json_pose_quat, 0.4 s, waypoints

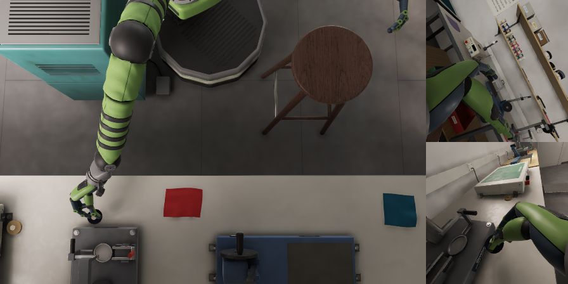R 426 -965 67, 55 -43 -72, -63 -77 -1, 6, tips 16 24 147, 15 54 143, 6 36 71. L 617 70 298, 5 -100 7, -100 -4 5, 118, tips 15 27 141, 23 -110 144, 6 -110 144. Camera 638 -613 1278, -8 8 -99, 71 71 0
{"right": {"position": [0.426, -0.965, 0.067], "rotation": [0.120, 0.872, -0.314, 0.357], "gripper": 0.006, "thumb": [0.016, 0.024, 0.147], "index": [0.015, 0.054, 0.143], "middle": [0.006, 0.036, 0.071]}, "left": {"position": [0.617, 0.070, 0.298], "rotation": [0.519, 0.506, -0.458, 0.515], "gripper": 0.118, "thumb": [0.015, 0.027, 0.141], "index": [0.023, -0.110, 0.144], "middle": [0.006, -0.110, 0.144]}}

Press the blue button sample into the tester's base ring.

{"right": {"position": [0.487, -0.987, 0.086], "rotation": [0.118, 0.874, -0.304, 0.360], "gripper": 0.000, "thumb": [0.016, 0.027, 0.147], "index": [0.015, 0.053, 0.142], "middle": [0.006, 0.035, 0.073]}, "left": {"position": [0.618, 0.069, 0.297]}}
